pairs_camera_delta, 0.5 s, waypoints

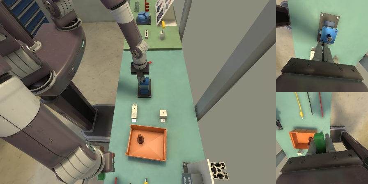R -112 253 450, 6 53 85, -99 11 0, 24. L 16 -74 770, 5 52 85, 100 1 -7, 8. Base. Camera 1602, -6 -53 -85

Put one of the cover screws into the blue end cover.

R: position x=+0 y=+0 z=+0 grip=-24 | L: position x=+0 y=+3 z=+5 rotation rx=+0.0 ry=+0.1 rz=+0.1 grip=-8 | base forward=+0 left=+0 turn_left=+0.0
